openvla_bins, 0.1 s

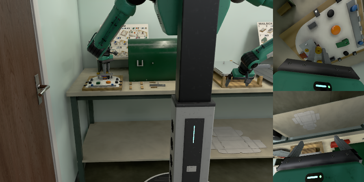R 595 -41 1453, 0 58 82, -100 2 -1, 110. L -225 -146 1829, 1 95 32, -63 25 -74, 23. Base. Camera 532, -1 -95 -32

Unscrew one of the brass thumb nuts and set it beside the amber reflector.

128 128 128 128 128 128 255 132 134 124 128 163 140 33 128 128 128
